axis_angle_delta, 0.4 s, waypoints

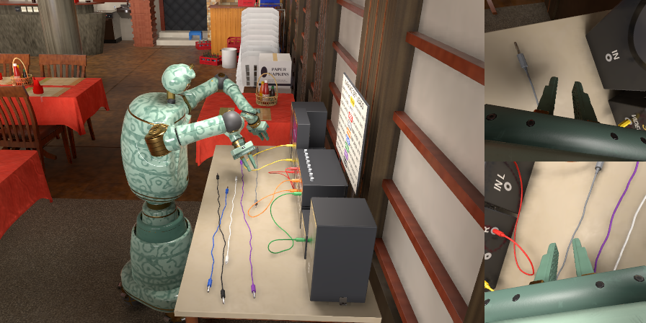R 478 10 92, 48 -34 -81, -81 -53 -25, 24. L 543 334 117, 43 36 -83, 82 -54 19, 24. Base. Camera 503 -1852 1013, -4 90 -43, 100 4 0

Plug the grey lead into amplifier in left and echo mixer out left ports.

right position: 1.8 -9.8 -1.0; rotation: -0.07 0.43 -0.90 29.4
left position: -3.6 6.6 -3.3; rotation: 0.05 0.34 0.94 27.9
base: 0.0 0.0 0.0
